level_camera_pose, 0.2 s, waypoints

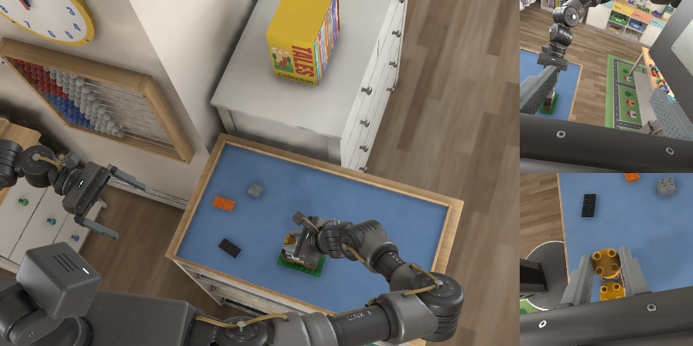R -134 1444 458, -63 73 25, 37 0 93, 31. L -446 1088 429, 87 28 -41, -40 -11 -91, 110. Camera 1615, -13 90 41, 99 15 0
R467861365437573525537500593031 L389772357587528459460489409110

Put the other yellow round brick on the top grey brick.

R465865364436573523534500594000 L388772357587528459460489409110
